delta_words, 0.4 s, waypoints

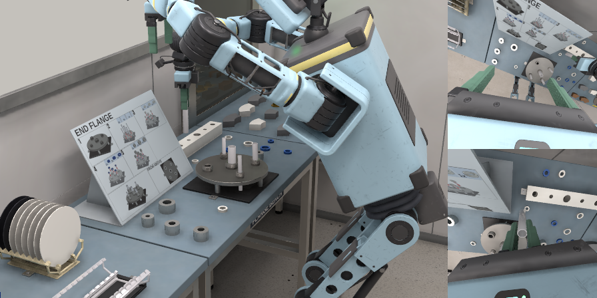R -131 696 2118, 0 100 0, 11 0 99, 17. L -174 427 1833, 0 100 0, 26 0 97, 110. Base. Camera 908, 0 37 93, 100 1 0

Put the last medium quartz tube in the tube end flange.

R right 59 down 19 near 136 tipaway 0 close 4 L right 0 B500500500
